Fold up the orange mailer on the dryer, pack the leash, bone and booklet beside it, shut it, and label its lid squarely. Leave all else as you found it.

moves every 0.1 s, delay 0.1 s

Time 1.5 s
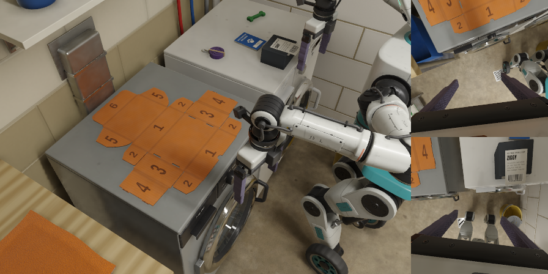C549 R601702515500600500571500570128e656653563 L537701381500600500571500570128e607641354

hold
R500497500 L500497500
R500491500e500491500 L500491500e500491500
R500483500e500482500 L500483500e500482500
R500477500e500478500 L500477500e500478500
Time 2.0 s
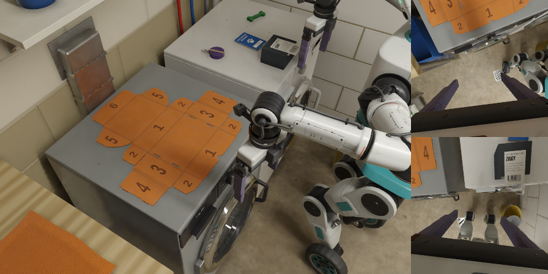C549 R601698515500600500571500570128e656648563 L537697381500600500571500570128e607637354

R500475500e500477499 L500475500e500478500
R500476500e500478499 L500476500e500479500
R500480500e500480500 L500480500e500480500
R500486500e500483501 L500486500e500481499
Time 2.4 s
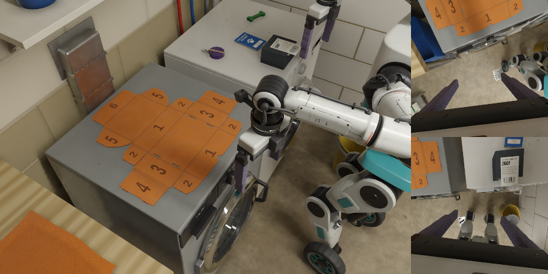C549 R601687515500600500571500570128e656638562 L537686381500600500571500570128e607628354

Re500491501 Le501488499
hold
L500500500
hold
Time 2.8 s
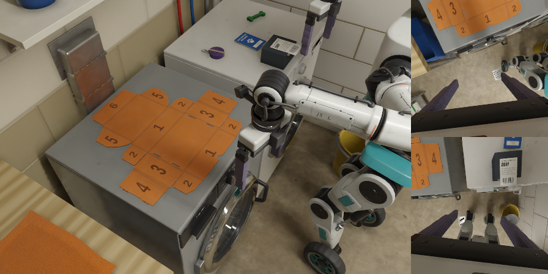C549 R601686515500600500571500570128e656636563 L537685381500600500571500570128e607625354

hold
hold
B501500506
B504500517
B507500530
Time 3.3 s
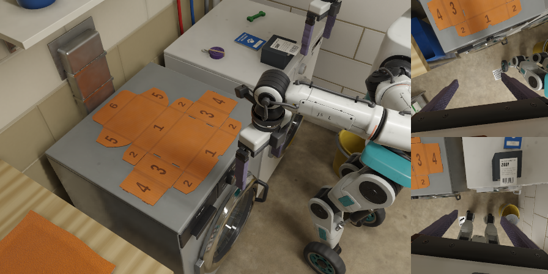C549 R600686514500600500570500571128e653636563 L538685379500600500570500571128e609625353

R499500499 L500500499 B510500541
B512501551
B514501560
L500501499 B515501566
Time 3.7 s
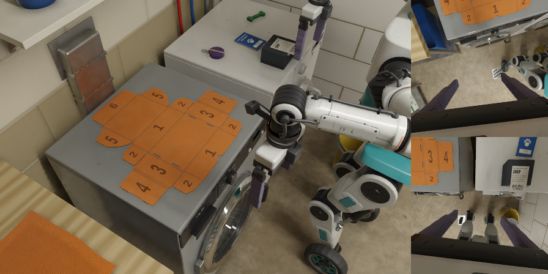C549 R589686506500600500560500580128e633636562 L547685364500600500560500580128e622625347

B516501571
B517501574
B517501575
B517501573
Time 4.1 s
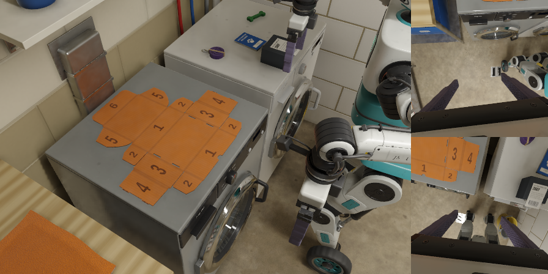C549 R575686491500600500540500592128e605636554 L565685343500600500540500592128e642625343

B516501570
B514501565
B513501558
B511501549
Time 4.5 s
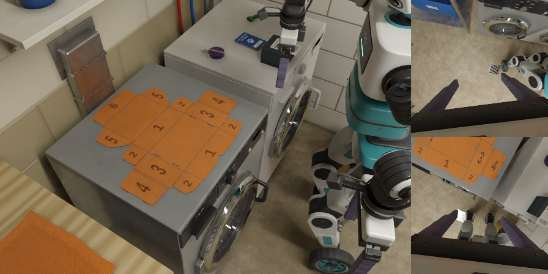C549 R564686473500600500520500598128e581636542 L586685327500600500520500598128e661625343

B509500538
B506500527
L500499501 B504500516
R500500501 L499499501
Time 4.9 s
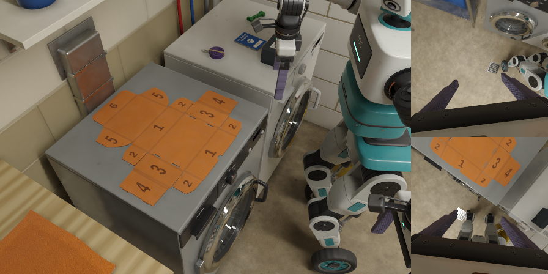C549 R561686464500600500509500600128e572636536 L598685320500600500509500600128e669625345

hold
hold
L500500500
hold
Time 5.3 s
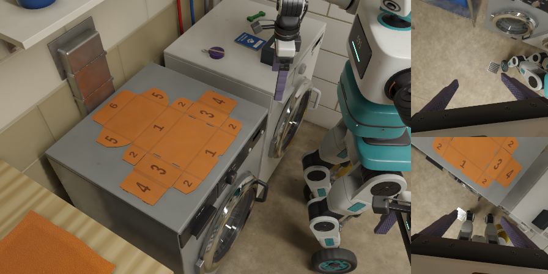C549 R560686464500600500509500600128e572636536 L598685320500600500509500600128e669625345

hold
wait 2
L499501499
L497503497499501500500
L494506494497502500500
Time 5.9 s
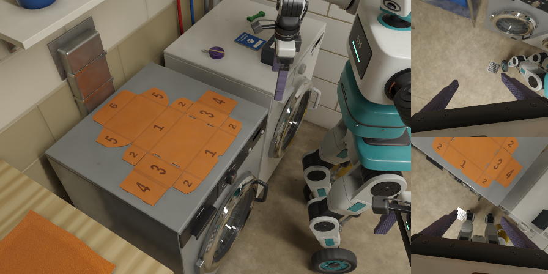C549 R560686464500600500509500600128e572636536 L597685320500600500509500600128e668625344

L491509492496503500500e494506494
L488512491495504501500e493508493
L484514488494506501500e491509492
L481515487493507501500e488511490
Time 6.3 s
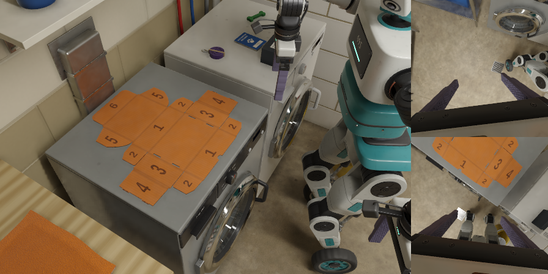C549 R560686464500600500509500600128e572636536 L594689317499600494513506599128e666627342

L477516486492508501500e486512490
L472518486491509502500e483514489
L468519486489510502500e482515489
L462519487488512503500e480515489
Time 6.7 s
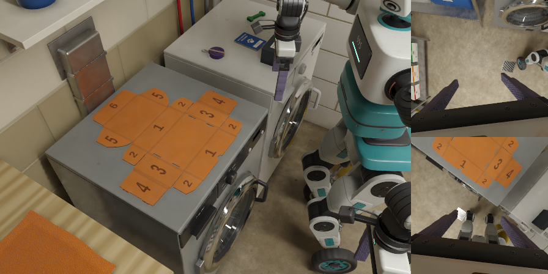C549 R560686464500600500509500600128e572636536 L582697310496598481527520594128e657634336

L456518489488515504500e479516490
L451517493487516505500e476519490
L445515498486518506500e474521491
L438512504485520507500e471520493
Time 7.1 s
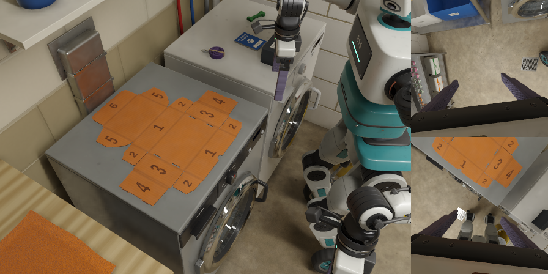C549 R560686464500600500509500600128e572636536 L561705306484592465546539580128e646643332

L433510512484522508500e470522494
L428506522484524510500e468523496
L424500533484526511500
L422496545484527512500
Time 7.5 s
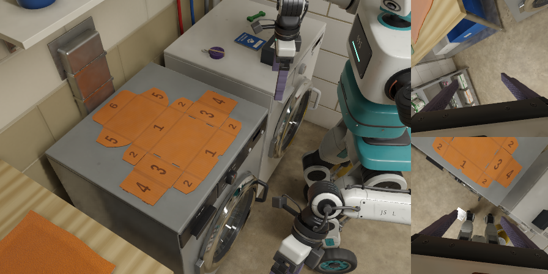C549 R560686464500600500509500600128e572636536 L531709313458578454562562549128e631653330

L422490559483529514500
L423483572483531516500
L427476583482534517500e461521511
L432467592479535519500e461518514
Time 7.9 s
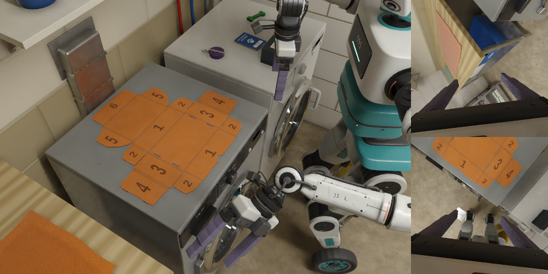C549 R560686464500600500509500600128e572636536 L496704341424555464558581501128e613663334

L438458599476537521500e461516517
L447451603471538522500e464513518
L457447603465538524500e464510521
L468448599459537526500
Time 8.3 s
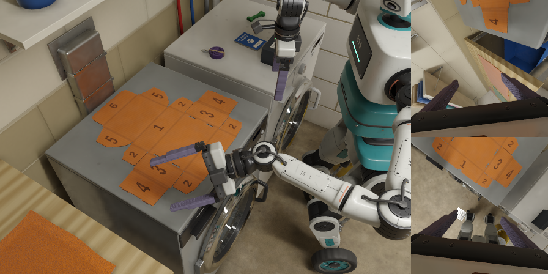C549 R560686464500600500509500600128e572636536 L471684385402519500515581444128e596669342

L480456591454534526500
L489468581452529526500
L496480571452526527500
L500493562452525526500
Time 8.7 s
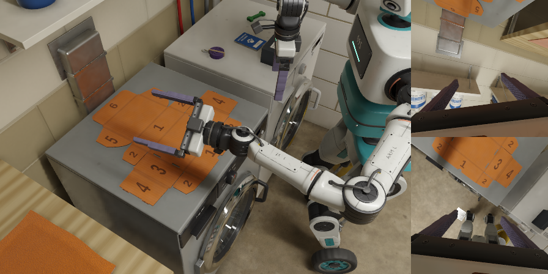C549 R560686464500600500509500600128e572636536 L463668420408497539462530413128e586668349

L503506553452523525500
L505515545453522524500e482496520
L506524537454521523500e481492521
L506530528456521521500
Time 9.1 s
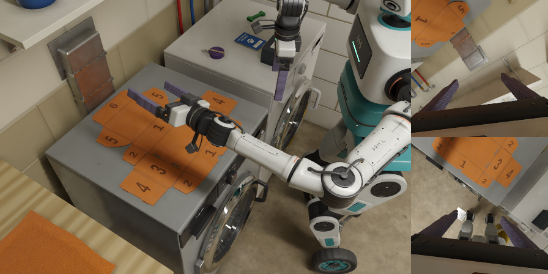C549 R560686464500600500509500600128e572636536 L464671447431509572437442447128e574666361

L505536518457520519500
L505538508458520516500
L504537499460519514500e487491520
L504535491463519511500e489494520
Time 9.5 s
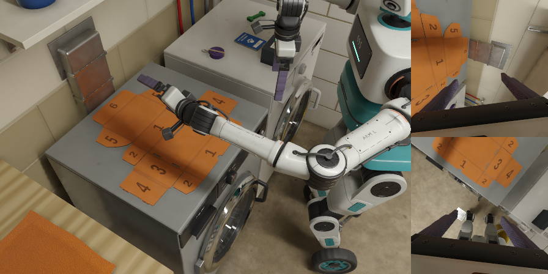C549 R560686464500600500509500600128e572636536 L466685454446537576450414507128e569663368

L504533485465518508500e491492519
L504527480467517507500e490487518
L504523477470516505500e493488516
L505519474473514502500e493490516
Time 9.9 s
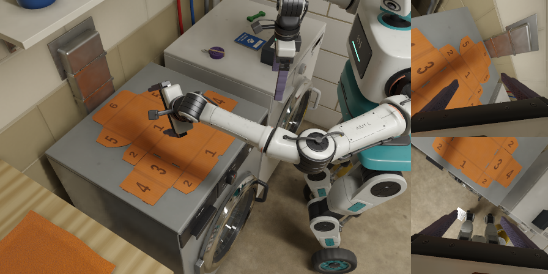C549 R560686464500600500509500600128e572636536 L468701446459571557476431569128e564658378

L505515474475513501500e494492515
L505511474478511500500e495493513
L505508476481509499500e495494512
L505504478483508498500e497495512
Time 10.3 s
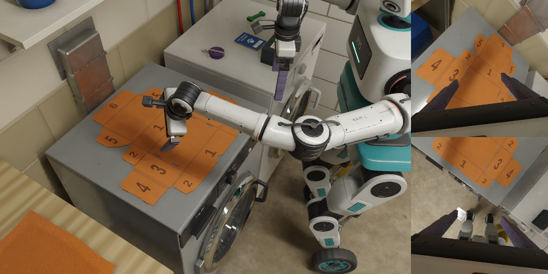C549 R560686464500600500509500600128e572636536 L470707434467588535493461592128e562655384

L506503481486507498500
L504502484489506498500
L503500488492504498500
L503500492494502499500
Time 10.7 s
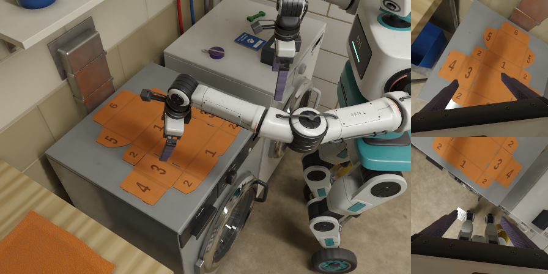C549 R560686464500600500509500600128e572636536 L472708426473594520502480598128e561653387

L502500495497501499500
hold
L500500501500500500500
L500500501
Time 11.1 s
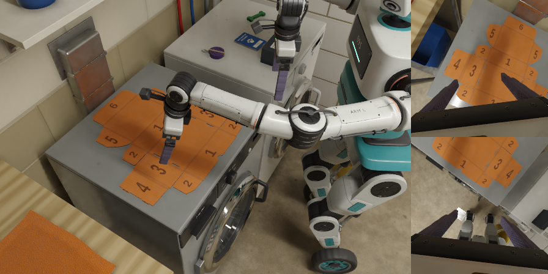C549 R560686464500600500509500600128e572636536 L473708425474595517503483599128e561652388

hold
R497503501500502501460 L500503500500500500460
R480516505500511503460e502494506 L499514500500500500460
R462529510500520506460e502496509 L499527500500500500460
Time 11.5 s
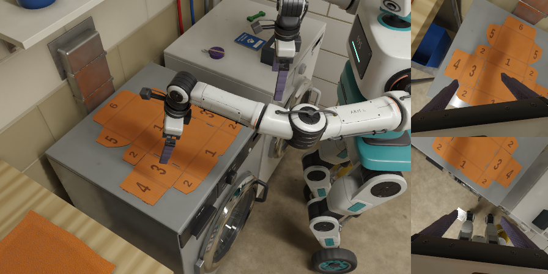C549 R559687464499600500512500599128e572635537 L473709425474595517503484599128e561653388

R454534512500525508460e499508507 L499533501500500500460
R454536512500526508460 L499532501500500500460
R454536511501525508460 L499530500500501500460
R454535511501525509460 L499528500500501500460
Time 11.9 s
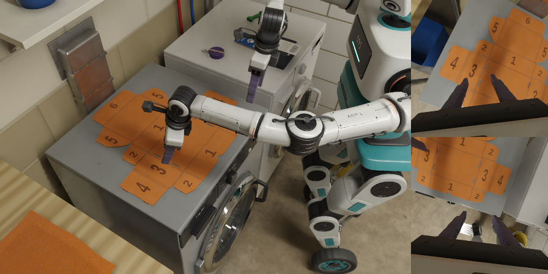C549 R539703469488599503548503588056e571640538 L473723425474595517503484599046e561660388

R454535512500525509460 L500524500500500500462
R455536512500525509473 L500520500
R454536511501525509500 L500518500
R457536510500524509500 L500517499
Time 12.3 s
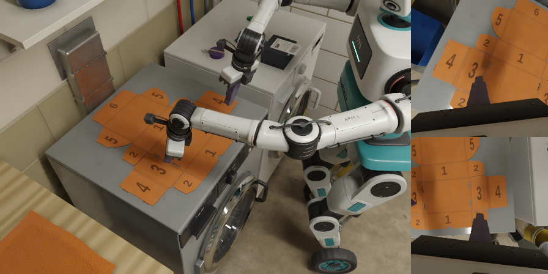C549 R519719475479597511577510563000e569649531 L473733425474595517504484599000e561665389

R469536507500517507500 L500514500
R482534504500510504500 L500509501
R492528501 L500507500
R498523499 L500508500
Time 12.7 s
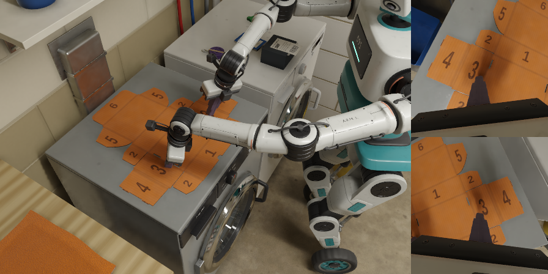C549 R507734478475595517589516544000e569657525 L472738425474595517504484599000e561667390

R500519499 L500510500
R500515499 L500512500
R499513499500500500500 L500513500
hold
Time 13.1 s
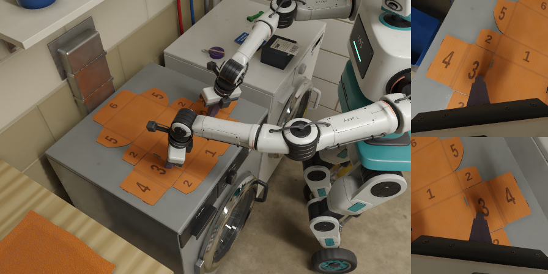C549 R507739478473595517588517544000e569660524 L472739425473595517504483599000e561668391

hold
R504512508500496499500 L513512506500496499500
R508511517500493499500 L525511512500492499500
R512510524500492498500 L535511517500492497500
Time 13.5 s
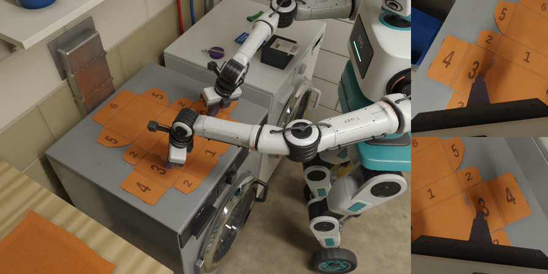C549 R507739478472595516587518546000e569659527 L473739425471594516501484599000e562667387

R513509526500492498500 L537510518500492496500
R512509522500491499500 L534509517501491497500e507503484
R512508521501491498500 L533508516501491497500e506506489
R513507523501492498500 L535508517501491497500e504503492
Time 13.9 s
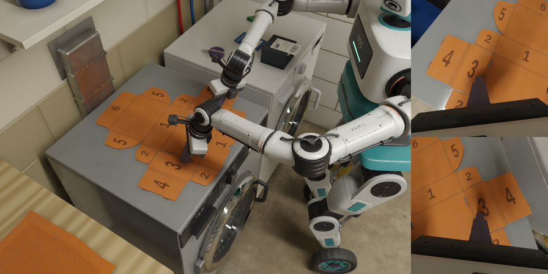C549 R512739488470595511579518558000e570656545 L488738432469594511486484598000e566667376

R512507523501492498500 L533508518501492497500e503501494
R511507522501492498500 L531508517501492497500
R511507522501492498500 L530508516501492497500
R512507522501492499500 L530508516501493497500
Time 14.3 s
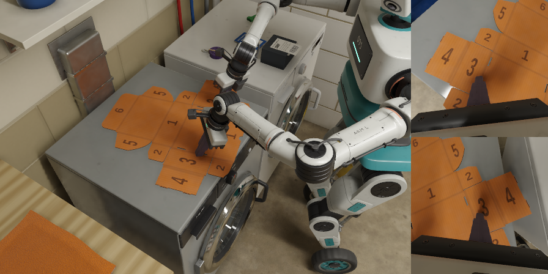C549 R517739497469595507572518567000e574655556 L500738438468594507473484595000e567667374

R512507522501492499500 L529508515501493497500
R511507522502491498500 L529508515501492498500
R511507523502491498500 L529508515500492498500
R511507523501492498500 L530508515500492497500
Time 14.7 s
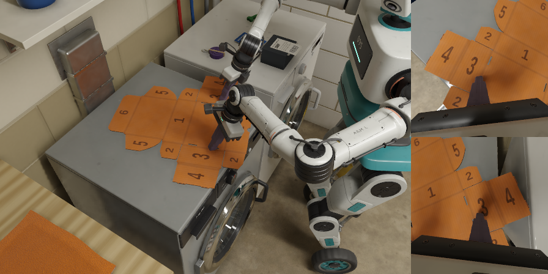C549 R521739505468595504562518577000e579654566 L512738445467594504462483591000e566667375

R512504522501493498500 L528505514501494497500
R511492516502495498500 L519492511502501498500
R512480511503495497500 L512479509504508498500
R523481517504488496500 L520480519509517498500
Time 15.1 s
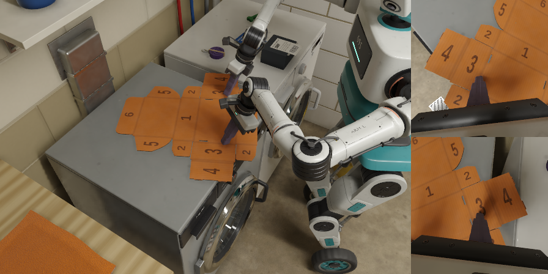C549 R525736512470595501554516582000e584651574 L521736450469595505460482590000e566666375

R538493529506480494500e526489530 L537494531512525497500
R544501536506477493500e531493532 L544500537514528497500
R542503533506479494500e532496530 L542501535514526497500
R526502520504487496500 L526501521509516498500
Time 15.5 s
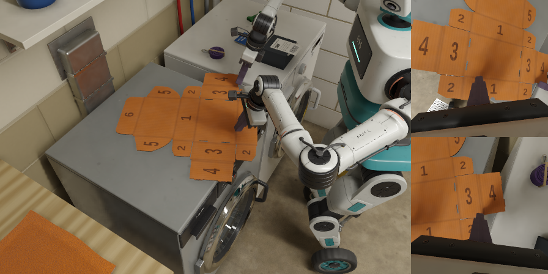C549 R541733525477597501529506595000e597648587 L537732463479592532493466594000e570669368

R509501507
hold
R500501499500500499500 L499500500500500500500
L500500500
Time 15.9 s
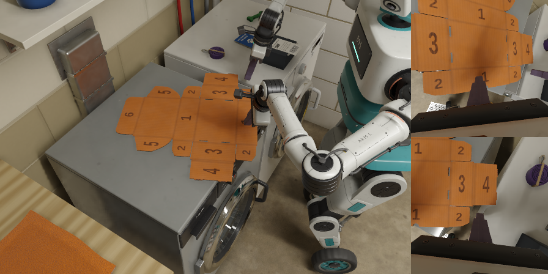C549 R546733528479598502522503598000e599648588 L541732467484591539501461592000e571670368

hold
hold
hold
R500509498500501500500 L497508498500502500500
R500518495500502500500 L495516496500503500500
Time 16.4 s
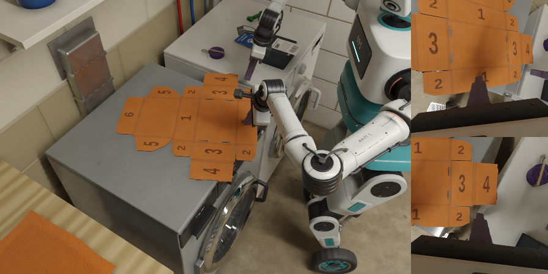C549 R546735527479598502522503597000e598649588 L540734466484591539503461592000e571671368

R499518496500502500500 L496520497
R500513496 L498520499
R500506490 L500512500
R498502484
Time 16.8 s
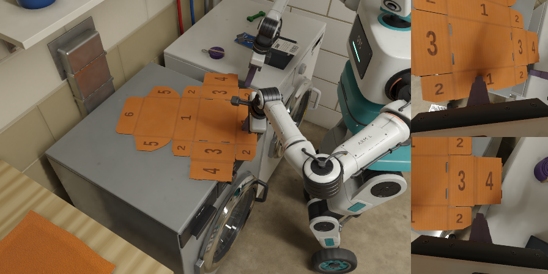C549 R546740524479598502524503597000e595651585 L539739466484590540504460592000e572673367

R497500487
R498497494
R498490494
R498484494
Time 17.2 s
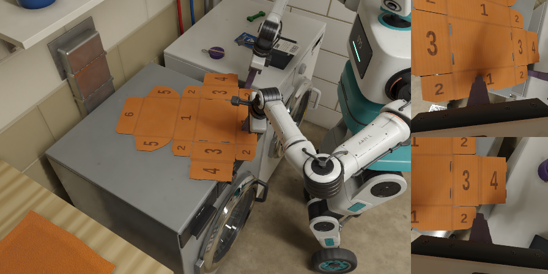C549 R546739522480598504524501597000e592651583 L539739466484590540504461592000e572673367

R497481491
R497480489
R497480486
R497482483e494488492
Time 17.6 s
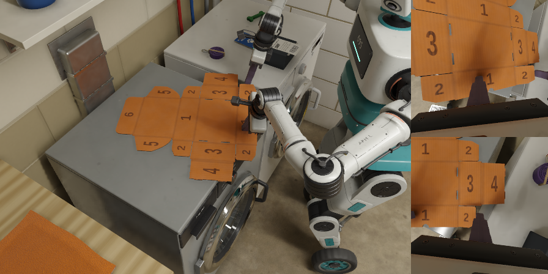C549 R545730519480598503524502597000e592647582 L539739466484590540504460592000e572673367

R496486480494499501500
R496492477489498501500
R496501469484497502500
R495507460482496502500
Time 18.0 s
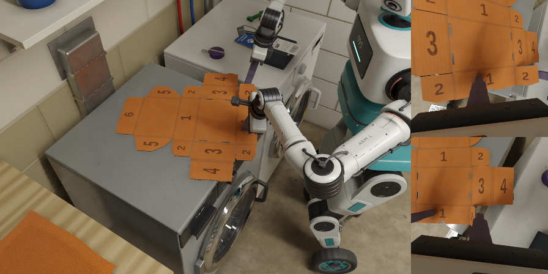C549 R544726508478597488521516596000e592647582 L539739466484590540504460592000e572673367

R495516458483496502500
R495524461486497501500
R496528473492499501500
R497526484e492512492 L501507499
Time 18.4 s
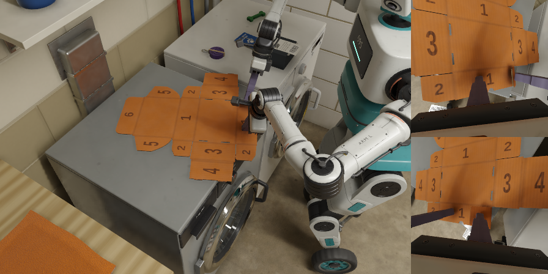C549 R543734493477593470517535592000e590654581 L539739466484590540504460592000e572673367

R498518493499500500500 L501494500
R499513497 L500481496498500499500
L496484473493499500500
L493497448488497501500
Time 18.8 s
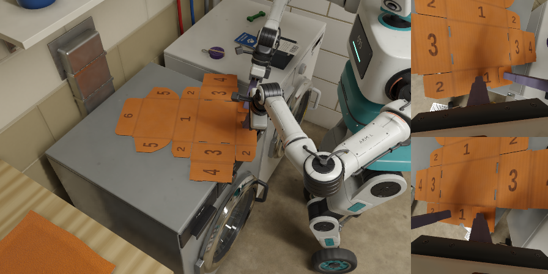C549 R542737491476592467516537592000e588657579 L539733461484592535504465594000e572669365

L492505438485496502500
L492506437484497501500
L492505437484497501500
L493507440485497501500
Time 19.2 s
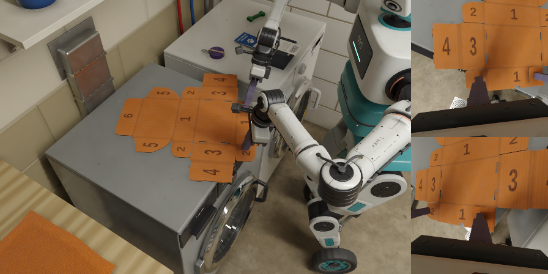C549 R542737491476592467516537591000e588657579 L536735433480597512499488599000e579665356

L495512461490498501500
L497516487495499500500
L500512511e490503511
L501504525e484499517
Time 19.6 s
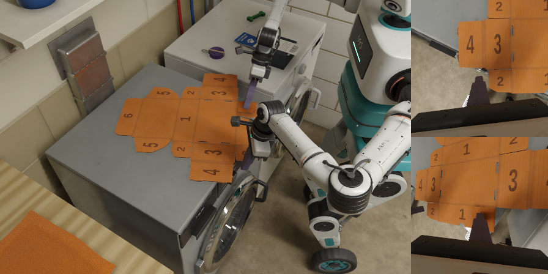C549 R542737491476592468516537592000e588657579 L535740423479598502497497600000e581665353

L501500520e488499513
L500497513
L500491512
L500484513
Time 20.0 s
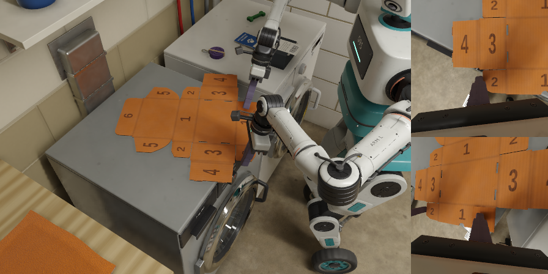C549 R542737491477592468516536592000e588657579 L536740427479598499496500600000e576665358

L501481515
R501513500 L501480517
L501482519
L501484522504501500500
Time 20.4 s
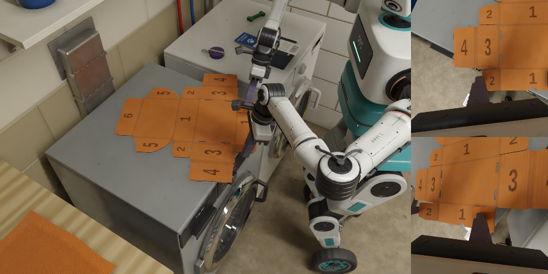C549 R542737491476592468516537592000e588657579 L536729431479598500497500600000e574661361

L501489524508501499500
L502495527512502499500
L502501532516503499500
L503507540518504498500
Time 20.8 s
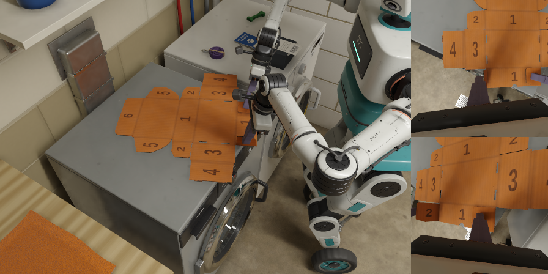C549 R542737491476591467516537591000e588657579 L537726443481597516500484599000e574662361

L503517542517504498500
L503524539514503498500
L502527527508502499500
R501509500 L501522516503501500500
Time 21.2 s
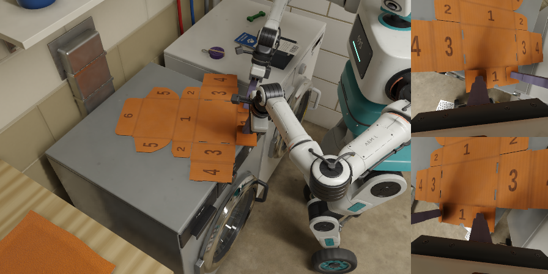C549 R542737491476592467516537591000e588657579 L539735459484592535504465594000e573671364

R501489500 L500494507
R500466501 L498465503501500500500
R492450504 L491452502
R483453508 L482456502
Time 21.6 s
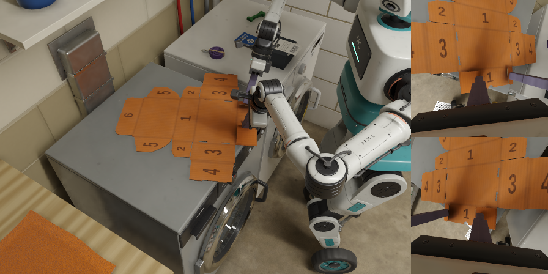C549 R541725491477592468517536592000e589651579 L537724461484592536504464593000e571667365

R464472514 L463475503
R452491519e495498494 L452492505e488494520
R468500513 L467499504e492497514
R490501504 L489500501e498497503
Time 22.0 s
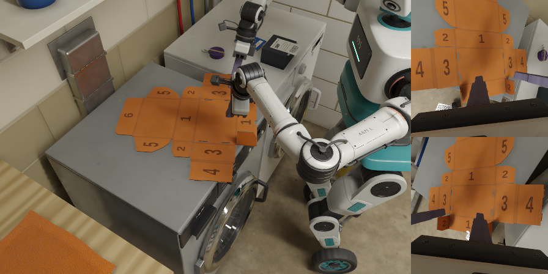C549 R525717497478592468517536592000e587649578 L521717463485592536504464593000e567663372

R500500500 Le500500500
R500500500500500501500
hold
hold
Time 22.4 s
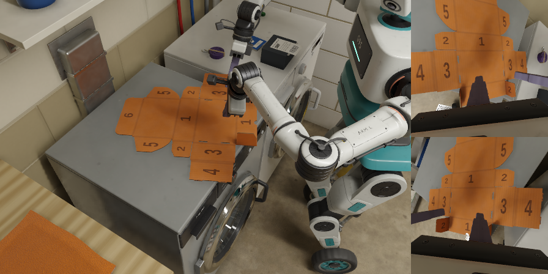C549 R525717497477592468516536592000e587649578 L521717463484592536504464593000e567663372

hold
R482504519506501501500 L479508504501500501500
R464509538511503501500 L457516509502500502500
R458512543512503501500 L450519511502500503500
